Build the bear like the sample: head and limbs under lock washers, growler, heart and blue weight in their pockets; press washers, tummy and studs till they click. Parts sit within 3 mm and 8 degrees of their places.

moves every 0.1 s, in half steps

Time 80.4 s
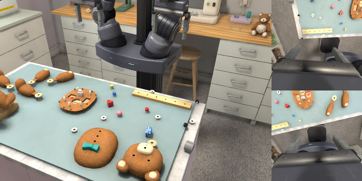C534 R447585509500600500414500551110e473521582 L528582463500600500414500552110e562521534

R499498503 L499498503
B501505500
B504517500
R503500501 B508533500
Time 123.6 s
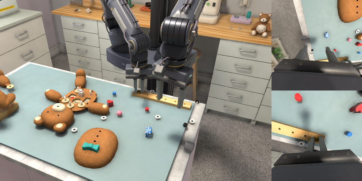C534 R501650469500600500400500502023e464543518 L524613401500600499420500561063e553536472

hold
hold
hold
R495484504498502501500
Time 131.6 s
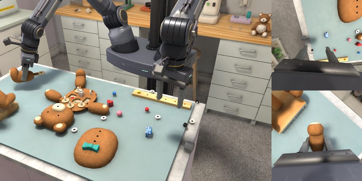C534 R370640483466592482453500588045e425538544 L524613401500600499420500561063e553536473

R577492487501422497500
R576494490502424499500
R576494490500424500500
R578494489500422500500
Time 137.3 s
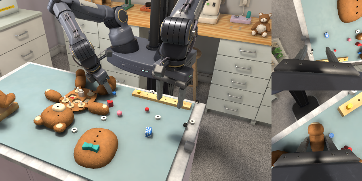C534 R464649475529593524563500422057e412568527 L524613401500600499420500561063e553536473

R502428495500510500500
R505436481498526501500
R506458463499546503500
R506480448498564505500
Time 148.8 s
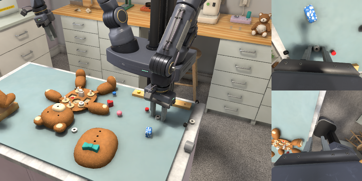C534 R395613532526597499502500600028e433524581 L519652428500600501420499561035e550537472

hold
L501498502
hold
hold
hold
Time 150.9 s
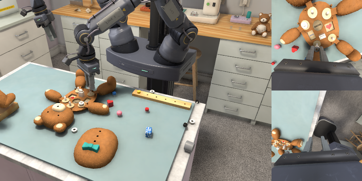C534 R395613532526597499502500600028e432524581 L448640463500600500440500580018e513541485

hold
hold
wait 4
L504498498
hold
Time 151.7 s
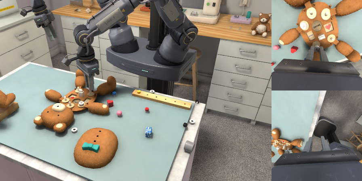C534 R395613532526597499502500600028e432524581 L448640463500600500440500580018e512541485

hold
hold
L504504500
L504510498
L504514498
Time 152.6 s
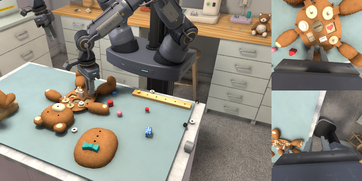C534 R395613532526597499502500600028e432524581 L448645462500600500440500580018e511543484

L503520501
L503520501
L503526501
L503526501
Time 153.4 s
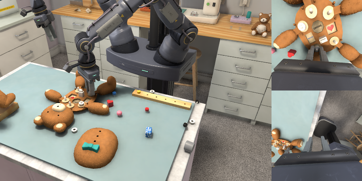C534 R394613532526597500502500600028e432524581 L448647462500600500440500580018e510544484

hold
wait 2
L503500503500500500517
hold
hold
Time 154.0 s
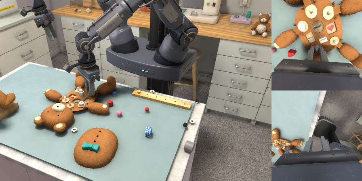C534 R395613532526597499502500600028e432524581 L448647462499600500440500580018e510544484

hold
hold
hold
L502492499
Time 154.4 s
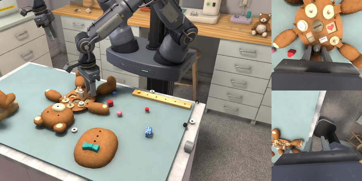C534 R395613532526597499502500600028e432524581 L448647463500600500440500580035e510544484

L502464495
L501438487497504503500
L493438453492512512500
L488458416487520521500
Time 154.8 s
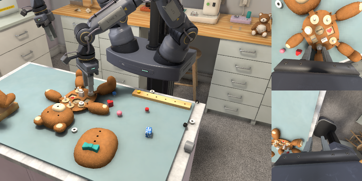C534 R395613532526597499502500600028e432524581 L447636456494600496445500583035e514540484

L485478383484526529500
L482492369482530534500
L481500367484532535500
L480504370485532537500
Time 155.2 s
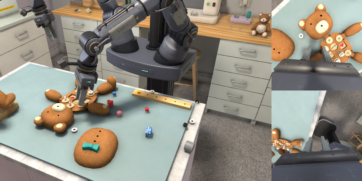C534 R395613532526597499502500600028e432524581 L443635428469595489465499594035e522545472

L483516381488528533500
L486532400491524530500
L491546439493516520500
L497552477
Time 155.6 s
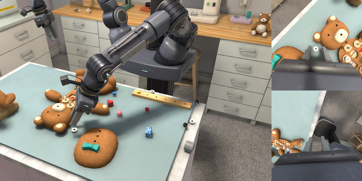C534 R395613532526597500502500600028e433524581 L441642410452587489479500598035e529560459

L497532499
L501512502
hold
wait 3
L502498504
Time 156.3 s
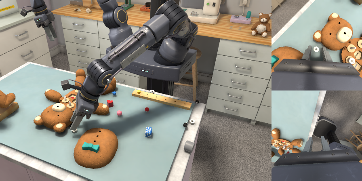C534 R395613532526597499502500600028e433524581 L440645410451587489479500598035e528562457

hold
L501498502
hold
hold
L502522499501500502500
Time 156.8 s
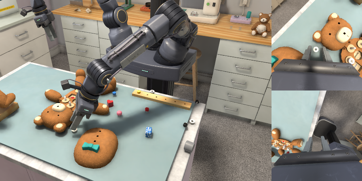C534 R395613532526597499502500600028e433524581 L440646410451587489479500598035e528562458

L501540497
L501532497
hold
hold
hold
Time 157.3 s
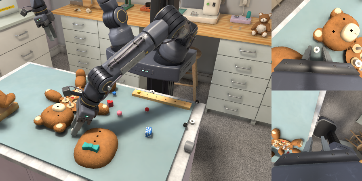C534 R395613532526597499502500600028e433524581 L440651410451586489479500598035e527566456

L503498501500500500465
hold
hold
hold
hold
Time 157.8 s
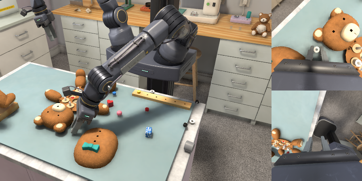C534 R395613532526597499502500600028e433524581 L440651410451586489479500598020e527566456

hold
L501494502
L501468502
L500438504
L495424524500496500500
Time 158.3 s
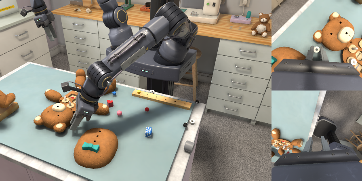C534 R395613532526597500502500600028e433524581 L440645410451586489479500598020e528563457

L488426549500490500500
L477440579500482500500
L469462602500476500500
L466486610499474498500
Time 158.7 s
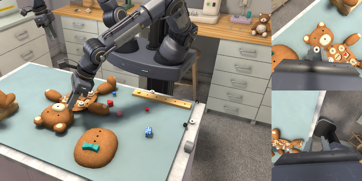C534 R395613532526597500502500600028e433524581 L435633425452586483467500594020e525547469

L470506604499476498500
L480528571500484500500
L490540539501490502500
L499530513
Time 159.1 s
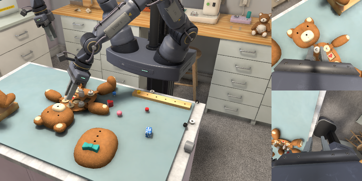C534 R395613532526597499502500600028e432524581 L430637441455586477455500589020e515542481

L502510506
hold
hold
L499498498
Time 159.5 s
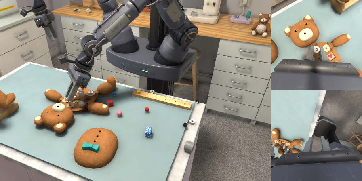C534 R395613532526597499502500600028e432524581 L430639442455586477455500589020e514542482

L498502496
L501506497
L502508499
L503508501
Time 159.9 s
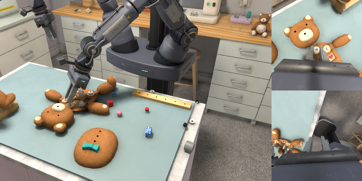C534 R395613532526597499502500600028e432524581 L429640441455586477455500589020e514543481

L503512501
L504516500
L503522501
L501528502
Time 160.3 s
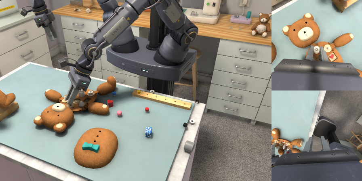C534 R395613532526597499502500600028e432524581 L430643441455586477455500589020e513545480

L500524500
L503518501
L503526501
L503526501
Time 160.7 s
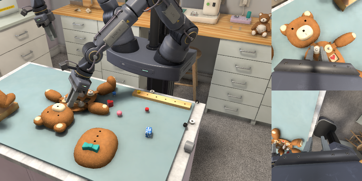C534 R395613532526597499502500600028e432524581 L429645441454585476455500589020e512546480

L503524501
L503514501
L503504501
L503502501
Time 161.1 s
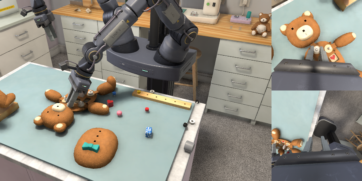C534 R395613532526597500502500600028e432524581 L429645441454586477455500589020e512546480

hold
hold
L503498501500500500500
hold
hold
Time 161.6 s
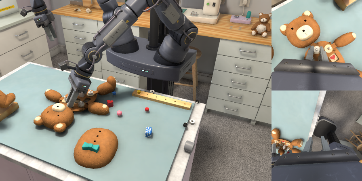C534 R395613532526597499502500600028e432524581 L429645441455586477454500589020e512545480

hold
L503498501500500500515
hold
hold
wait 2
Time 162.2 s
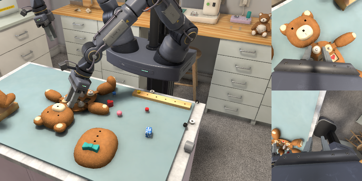C534 R395613532526597499502500600028e432524581 L429645441455586477454500589035e512545480

hold
L503488501
L503462501
L513446505501498497500
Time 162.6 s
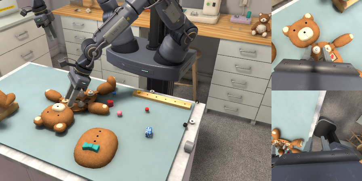C534 R395613532526597499502500600028e432524581 L430640441455586477454500589035e513544481

L538450512505494491500
L568468523509488485500
L596486533511482480500
L614502539514478477500
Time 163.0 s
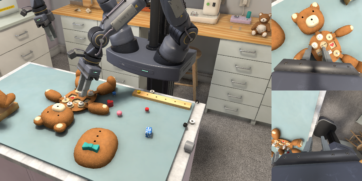C534 R395613532526597499502500600028e432524581 L446635447468592479445500584035e520535486

L619510541516478476500
L620512543519478477500
L623512546519476477500
L623512546519476477500
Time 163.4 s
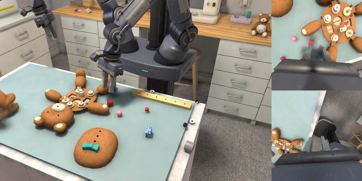C534 R395613532526597499502500600028e432524581 L471637456487598488432500573035e530528491

L621512545521478478500
L618512543522478480500
L622512546522476480500
L617512546523476482500
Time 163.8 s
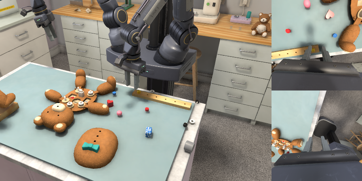C534 R395613532526597499502500600028e432524581 L497640466502600503420500560035e540525493

L615514545523478484500
L599520539520482485500
L573528530515486489500
L545528520510490493500
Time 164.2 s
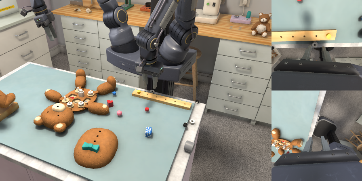C534 R395613532526597499502500600028e432524581 L515645473509598517413500550035e547524492

L521516509
L505502502
hold
hold
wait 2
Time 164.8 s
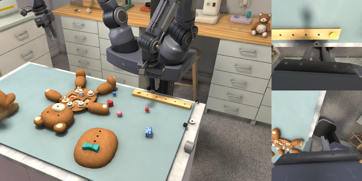C534 R395613532526597499502500600028e432524581 L516646474510598518413500549035e546525491

L500500500
hold
L502500499
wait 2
L502522499
L501540497502500499500
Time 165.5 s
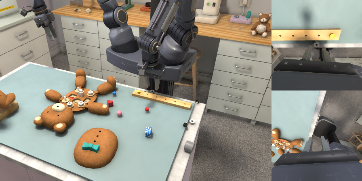C534 R395613532526597499502500600028e432524581 L516648474510598518413500549035e545525490

L502530499
L502508499
hold
hold
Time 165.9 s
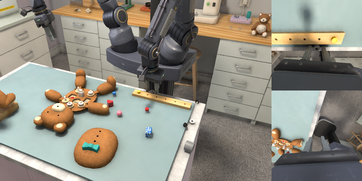C534 R395613532526597499502500600028e432524581 L516652473510598519413500549035e542527487

L503500501500500500465
hold
hold
L501498502
hold
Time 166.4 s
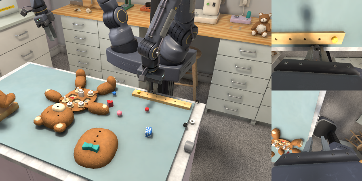C534 R395613532526597499502500600028e432524581 L516652473511598519413500549020e542527487

hold
L500494500
L498468501
L489438500
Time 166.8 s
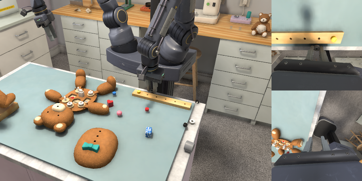C534 R395613532526597500502500600028e432524581 L516649473511598519413500549020e544526489

L458426498498498501500
L423434498500498500500
L393454498502496499500
L377474498500496500500
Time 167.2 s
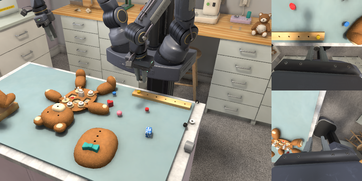C534 R395613532526597500502500600028e432524581 L500636472510598519412500547020e542524493

L373484497500496500500
L368484497499496503500
L372486495499496503500
L370486496499496503500
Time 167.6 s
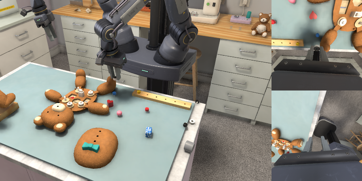C534 R395613532526597499502500600028e432524581 L472632471510598519411501545020e524531491

L372488495500496500500
L372490495500496500500
L377504496499496503500
L392522496499496503500
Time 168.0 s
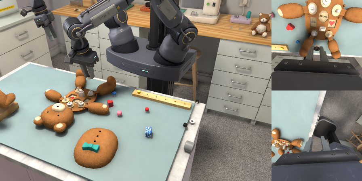C534 R395613532526597499502500600028e432524581 L444631470510598519409501542020e505544490

L429540495
L464548498499498503500
L488534498
hold
